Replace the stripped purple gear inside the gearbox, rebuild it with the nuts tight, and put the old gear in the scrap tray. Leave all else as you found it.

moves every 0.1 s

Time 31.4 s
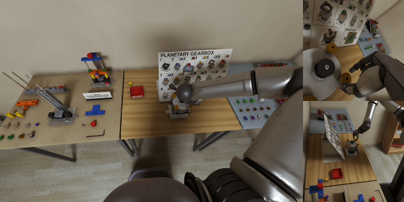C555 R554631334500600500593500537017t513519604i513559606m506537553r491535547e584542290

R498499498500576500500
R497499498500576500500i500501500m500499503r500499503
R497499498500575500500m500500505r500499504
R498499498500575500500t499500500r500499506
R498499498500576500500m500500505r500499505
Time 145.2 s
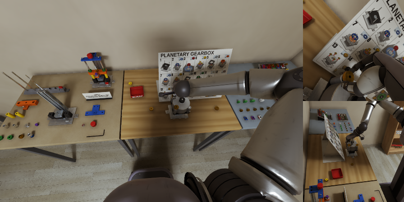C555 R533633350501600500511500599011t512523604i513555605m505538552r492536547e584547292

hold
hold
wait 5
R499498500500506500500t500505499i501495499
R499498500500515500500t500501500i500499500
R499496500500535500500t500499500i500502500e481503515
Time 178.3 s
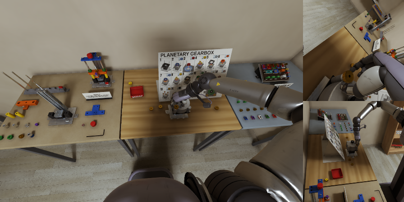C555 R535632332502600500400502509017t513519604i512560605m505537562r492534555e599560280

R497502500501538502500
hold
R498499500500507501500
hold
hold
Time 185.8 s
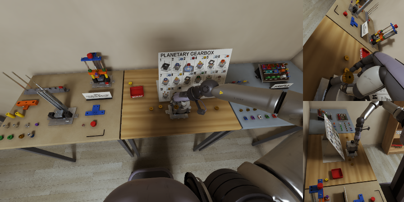C555 R535633332500600500406500534018t513518604i512561606m506537562r492534555e601557276

hold
Ri500494500
Rt500501500i501493500
Rt500503499i501495498
Rt500508498i501491497m500500498r500500498
R500500499500493499500t501510497i502490496m500500497
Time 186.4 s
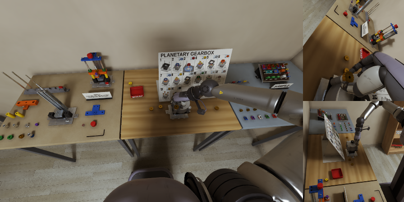C555 R535633332500600500406500534012t513521604i513555605m506537562r492534555e601557276

R500500499500474499500t501510498r500500497
R500500500500454499500i502490497m500500497
R500500500500437500500i501489497m500500497r500500498
R499499500499428501500t500507498r500500498
R499499499499424501500
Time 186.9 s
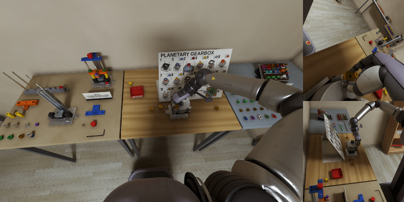C555 R535633332501600500408501461011t514523604i512556605m506537557r492534551e595560285

R498499499499422501500m500500497r500500498
R499499499499422500500
R499499499499422500500i502488497r500500498
R499499499499422500500m500500498r500501498
R499499500499422500500
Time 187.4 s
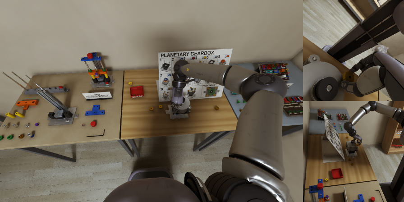C555 R535633331500600500495500400011t513522604i513555605m506537554r492534548e576560301

R499499500500422499500
R499499500500422499500
R499499500500422499500t499509498m500501499r500501499
R499499500499423499500
R499499500499423499500
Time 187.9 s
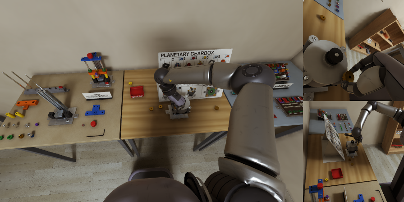C555 R535633332500600501588500453012t513522604i513555605m506538553r492536547e567555305

R499499500499422499500
R499499500500422500500e519483487
R499499499500422500500
R499499499500423500500
R499499499500422499500
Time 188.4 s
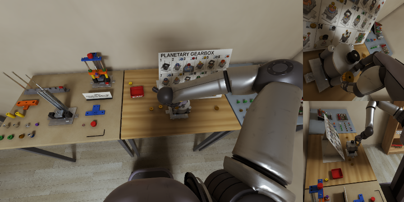C555 R536633332500600500581500559012t513521604i513554605m506538553r492536547e574548299

R498499499500422499500e547493463
R498499499500425499500i501491498
R498499498500445499500
R498499498501469500500
hold
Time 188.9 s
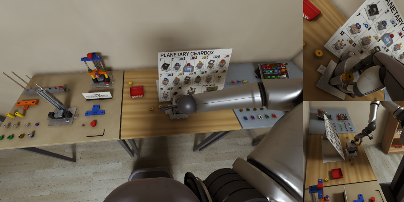C555 R535632332500600500513500599011t513523604i512556606m506538553r492536547e590546286

R499499500500496500500
hold
hold
hold
R499499500500507500500t500504499i501494498
R499499499500515500500t500501500i500499500
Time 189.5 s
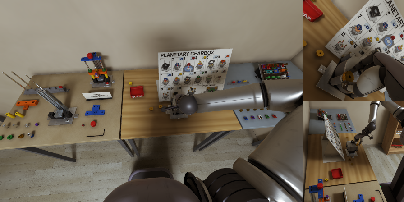C555 R535632332500600500512500599012t513522604i512556606m506538553r492536547e590546285

R500497500500535500500t500499500i500502500
R500495500500554500500t500498500i500503500e467500530
R499493500501568500500t500496500i500504500e459503534
R498493499501573500500i500503500e459507532
R498495499500575499500
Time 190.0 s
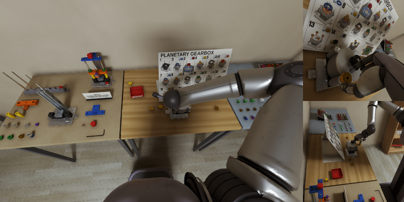C555 R535631332500600500576500565018t512519604i512560606m506538553r492536547e578546296

R498497498500576499500t500501500i500502500m500499503r500499502
R498499498500576500500t500501500i500501500m500499506r500499504
R498499497500576500500m500498506r500500505
R499499498500576500500i500499499m499499506r500499505
R499499498500576500500m499500504r500499504
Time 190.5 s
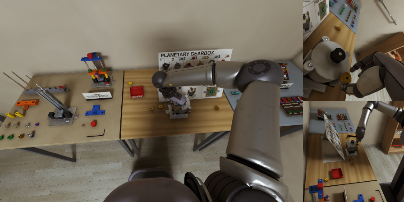C555 R535630332500600500592500462017t513519604i512561606m506536559r492535552e567552304

R499499499500576500500i500499500r500499503
R499500499500576500500m500500502r500500502
R499499499500576500500
R499499499500575500500m500500501r500500501
R499499499500575500500
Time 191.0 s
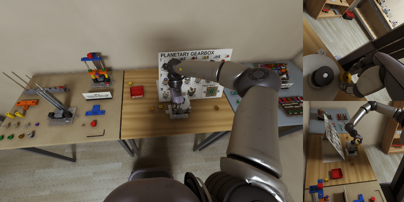C555 R535630332500600501508501400017t513519604i512560606m505536562r492534555e572558302

R499499499500576500500e542506475
R499499499500576500500
R499499499500576501500
R499500499500576501500
R499501499500576501500
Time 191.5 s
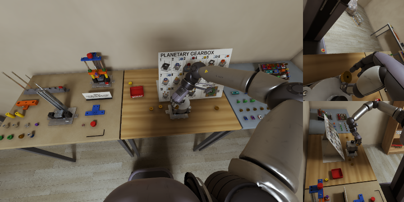C555 R535631332501600501422501438017t513519604i512560606m505536562r492534555e590559290

R499503499500573501500
R498504499501569501500
R497503499501552502500
R496501500501531503500
hold
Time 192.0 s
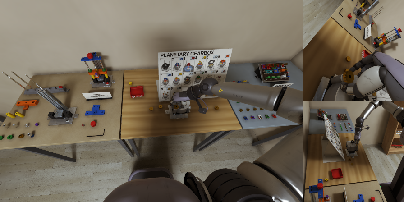C555 R535632332502600500404501527017t513519604i512560606m505536562r492534555e600555277

hold
hold
R499499499
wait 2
Rt500504500i500494500
hold
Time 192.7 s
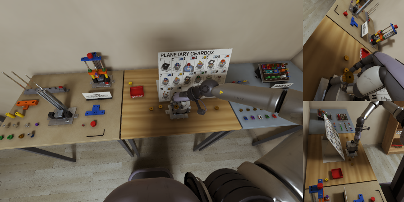C555 R535632332500600500406500534014t513520604i512558606m505536562r492534555e600555276

Rt500504500i500494499
Rt500499500i500495499
Rt500503499i501494498
Rt501508498i502490498m500500498r500500498
R500500500500493499500t501511497i502489497m500500497
R500500500499474499500t501510498r500500497
R500500499499454499500m500500497
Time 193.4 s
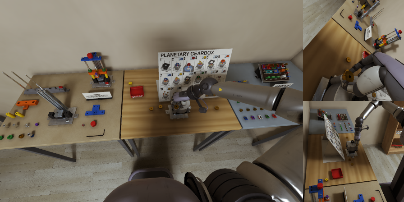C555 R535632332501600500402501519010t514523604i513555605m505536559r492534553e600556277

R500500499499437500500t500508498m500500497r500500498
R499499499499428501500r500500498
R499499499499423501500
R499499499499422501500m500500497r500500498
R499499499499422501500
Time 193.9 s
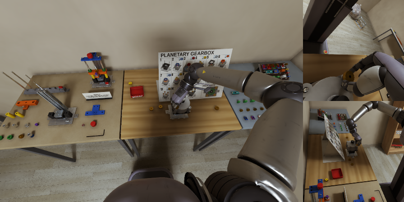C555 R535632332501600501434501425010t513523604i513556605m505536556r492534550e587560293

R499499499499422500500r500500498
R499499499499422500500
R499499499499422499500m500501499r500501498
R499499499499422499500
R499499500500422499500
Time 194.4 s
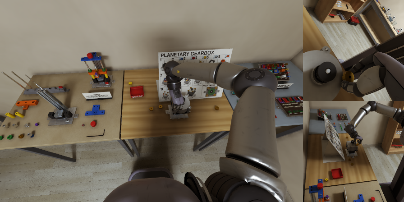C555 R535632331500600500529500404011t513522604i513555605m505537554r492535548e570558304

R499499500500423500500
R499499500499423500500t499509498m500501499r499501499e495485499
R499499500499422499500
R499499500500422499500
R499499500500422499500
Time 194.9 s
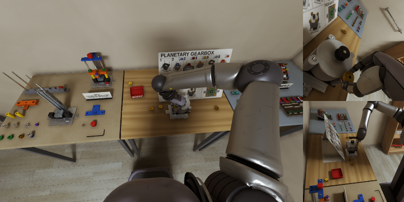C555 R536632332500600500600500496012t513522604i513555605m505538553r491536547e568552303

R499499499500423500500
R499499499499423499500e535487477
R499499499499422499500
R499499499500422499500
R498499499500425500500
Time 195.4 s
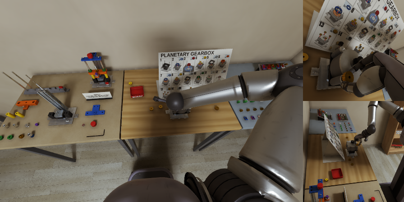C555 R535632332500600499547500588012t513522604i513554605m505538553r491536547e582546293

R498499498501445500500
R499499498501469500500
R499499499
hold
hold
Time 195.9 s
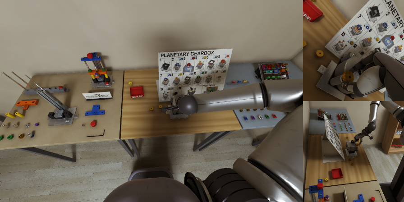C555 R535632332501600500511500599011t513523604i513555605m505538553r491536547e591546285

R500499499500500500500
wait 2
R499499499500506500500t500505499i500494499
R499499499500515500500t500501500i500499500
R499497500500535500500t500499500i500501500
R500495500500554500500t500497500i500502500e466500530
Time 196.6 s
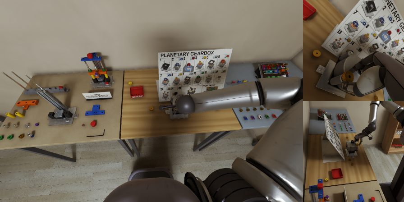C555 R535632332500600500527500596013t513522604i513557606m505538553r491536547e587545288

R499493500500568500500t500497500i500502500e459503534
R499493499500573500500i500502500
R498495499500575500500
R498497498500576499500i500502500m500499503r500499502
R498498498500576499500m500499506r501498505
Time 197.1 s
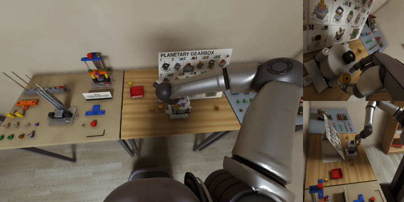C555 R536630332500600500596500527017t512519604i513559606m505538553r491536547e572548300

R498499498500576499500m500498506r501498506
R498499498500576500500m500499506r501499505
R498499498500576500500m500500502r500500504
R499499498500576500500m500500502
R499499499500576500500m500500502e515517497
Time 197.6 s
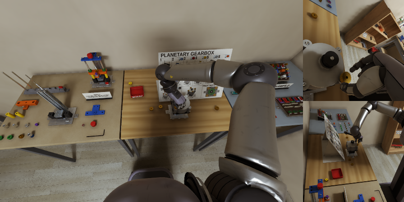C555 R535630331500600500568500426017t512519604i513561606m505536560r492534554e567555304

R499499499500576500500m500500502r500500501
R499499499500575500500
R500499499500575500500m500501501
R499499499500576500500
R499499499500576500500
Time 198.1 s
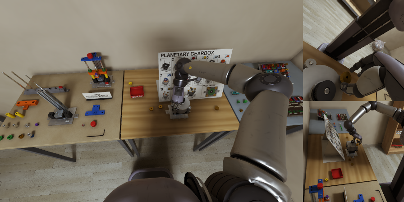C555 R535630332500600501466501406017t512519604i513561606m505537562r492534555e579559299

R499499499500576500500
R499500499500576500500
R499502499500576501500
R499504499500573501500
R498505499501569502500
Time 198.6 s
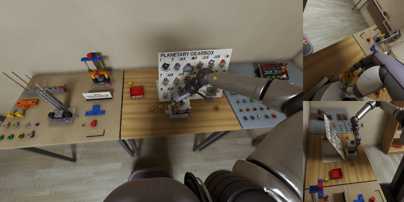C555 R535631332502600500401502487017t512519604i513561606m505537562r492534555e596558282

R497503500501552502500
R496500500501531503500
R497499500500513502500
hold
hold
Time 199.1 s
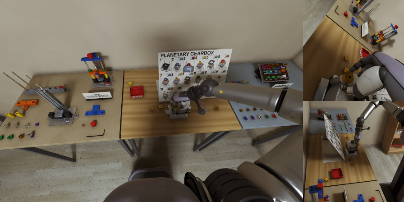C555 R535632332500600500406500533017t512519604i513561606m505537562r492534555e600555276

hold
Rt500504500i500493499
hold
Rt500504500
Rt500499500i500499500
Rt500503499i500496499
Rt500508498i501492498m500500497r500500498
R499499500500494500500t501510498i502490498
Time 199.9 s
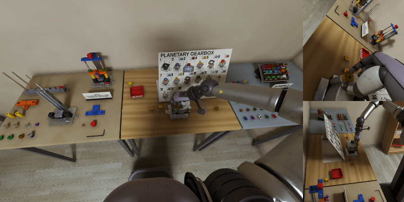C555 R535632332500600500406500533012t513522604i512556605m505537561r492534555e600555276

R500500500500474499500i502490498r500500497
R500500500500454499500m500500497
R500500500499437500500t500508498i501490497r500500498
R499499500499428501500m500500497r500500498
R499499499499424501500t499507498m500500497r500500498
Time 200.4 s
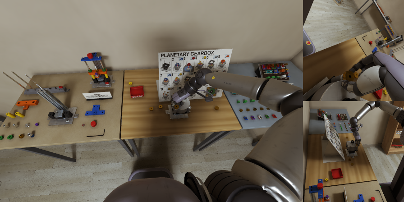C555 R535632332501600500408501461010t514524604i513556605m505537557r492534551e594559286

R499499499499422501500
R499499499499422500500m500500498r500500498
R499499499499422500500t499504499i501492498m500500498r500500498
R499499499499422500500t499502500i501495499m500500499r500501498
R499499500499422500500t499503500i501494499m500500501r500501499
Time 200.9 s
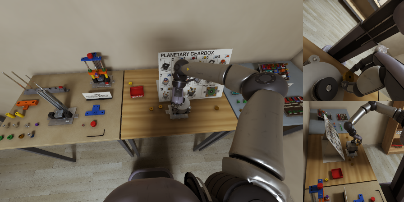C555 R535632331500600501496501400012t513522604i513556605m506537554r492534548e576559301

R499499500499422499500t499505499
R499499500500423499500t499507498i501493498m500500501
R499499500500423499500t499508498i501492498m500501499r500501500
R499499499500423499500t499506498r500501499e495486499
R499499499499422499500t500503499i501496499r500501500
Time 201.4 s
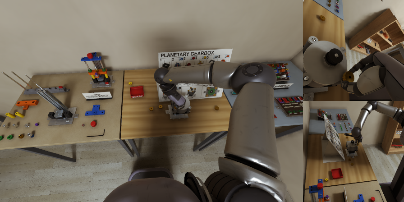C555 R536632332500600501588500453012t513522604i513555605m506538554r492536548e567554304

R499499499499422499500t500504499i501495499m500500501r500500501
R499499500499422500500t500506499i501494499
R499499500500422500500t499507499i501493499
R499499499500423500500t499508498i501492498m500500499r500500499
R499499499500423499500t499510498i501492498e540489471
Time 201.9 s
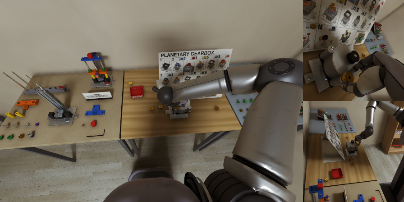C555 R536632332500600500581500559012t513521604i513554605m506538554r492536548e574547299

R499499499500422499500
R499499498500425499500m500500499r500501499
R499499498500444500500
Ri501492498
R499499499501488500500
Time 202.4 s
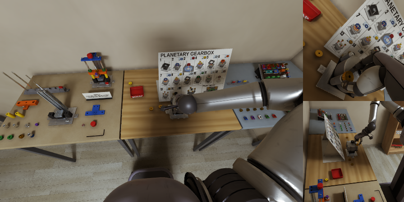C555 R535632332500600500513500599011t513523604i512556605m506538553r492537547e590545285

Rt499508498i502490497
hold
R500499500500500500500
hold
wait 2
R499499500500506500500t499505499i500494499e499502503
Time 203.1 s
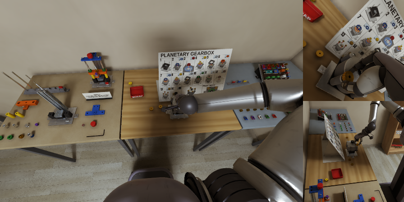C555 R535632332500600500511500599011t513523604i513555605m506538553r492537547e591545285

R500499500500515500500t500501500i500499500
R500497500500535500500t500499500i500502500
R500495500500554500500t500498500i500503500
R499494500500568500500t500498500i500503500
R498493499500573500500
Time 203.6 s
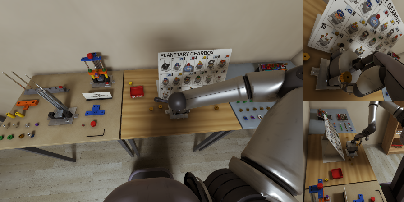C555 R536631332500600500560500580016t513519605i513558605m506538553r492537547e581545293

R498495499500575499500e460512529
R498497498500576499500
R498499498500576499500m500499503r500499503
R498499498500576500500t500499500m500499506r500499504
R498499498500576500500i500501500m500498506r500499504
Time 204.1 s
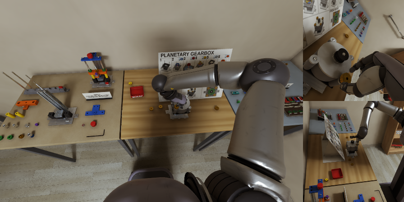C555 R536630332500600500599500483016t513519605i513559605m506537556r492536549e568551303

R498499498500576500500m500500505r500499504
R498499498500576500500m500500504r500499504
R499499499500576500500
R499499499500576500500r500499502
R499499499500575500500
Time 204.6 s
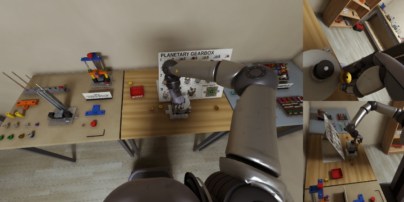C555 R535630332500600501540500408017t513518605i513560606m506536562r492534554e570557303

R499499499500575500500
R500499499500576500500
R500499499500576500500
R499499499500576500500e548501461
R499500499500576501500
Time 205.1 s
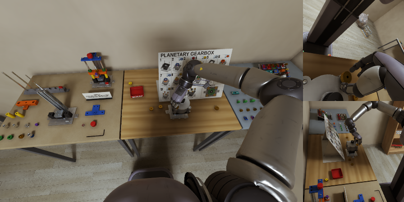C555 R535630332501600501437501422017t513518605i513560606m506536562r492534555e586558293

R499502499500576501500
R499504499500574501500
R498504499500570502500
R496502500501552502500
R496500500501530503500
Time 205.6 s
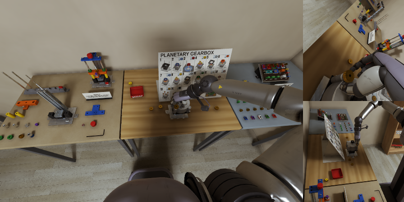C555 R535632332502600500403502523017t513518605i513561606m506536562r492534555e600556277

hold
hold
hold
hold
Rt500505500i500495500
hold
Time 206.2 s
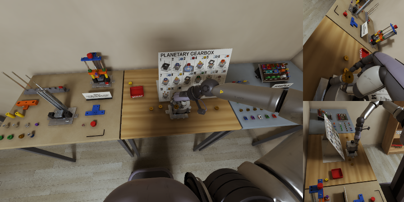C555 R535632332500600500406500533016t513519605i513560606m506536562r492534555e600555276

Rt500505500i500494500
Rt500500499i500494500
Rt500503499i500496499
Rt501508498i501493498m500500499r500500499
Rt501512498i502490497m500500497r500500497
hold
